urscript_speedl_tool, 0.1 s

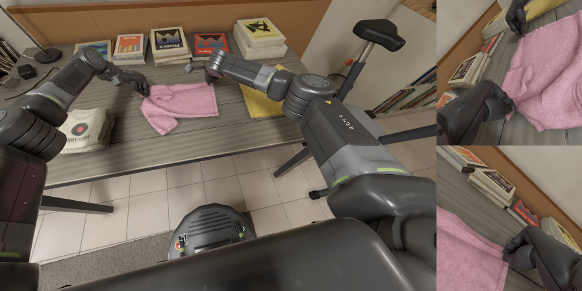R -30 482 611, -3 99 16, -20 -16 97, 0, tips 15 40 125, 21 52 126, 4 47 124, -12 47 122, -28 49 110. L -321 491 517, 0 100 0, -63 0 -78, 0, tips 13 -51 123, 21 -49 125, 5 -49 125, -12 -47 122, -28 -49 109. Base. Head -12 52. Camera 1247, 3 88 47, 100 -4 0

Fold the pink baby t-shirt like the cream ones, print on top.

speedl(in_tool([0.000, 0.000, 0.000, 0.00, 0.00, 0.00]), a=5) # right
rq_move(255) # right
set_thumb([0.000, 0.000, 0.000]) # right
set_index([0.000, 0.000, 0.000]) # right
set_middle([0.000, 0.000, 0.000]) # right
set_ring([0.000, 0.000, 0.000]) # right
set_little([0.000, 0.000, 0.000]) # right
speedl(in_tool([-0.004, -0.001, 0.000, -0.03, 0.05, -0.12]), a=5) # left
rq_move(255) # left
set_thumb([0.000, 0.000, 0.000]) # left
set_index([0.000, 0.000, 0.000]) # left
set_middle([0.000, 0.000, 0.000]) # left
set_ring([0.000, 0.000, 0.000]) # left
set_little([0.000, 0.000, 0.000]) # left
set_base([0.000, 0.000, 0.00])
set_head([0.00, 0.00])
